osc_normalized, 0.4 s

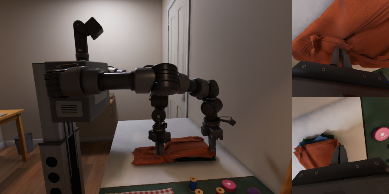R 684 -137 86, 9 9 -99, 7 -99 -8, 2. L 442 -67 20, 1 -9 -100, 78 -62 7, 10. Base. Camera 403 -848 468, -3 98 -18, 100 3 -2

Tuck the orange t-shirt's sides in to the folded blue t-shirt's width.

[0.014, 0.146, 0.050, -0.044, -0.028, 0.045, 1.00, 0.000, 0.000, 0.000, 0.000, 0.000, 0.000, 0.82, 0.000, 0.000, 0.000]
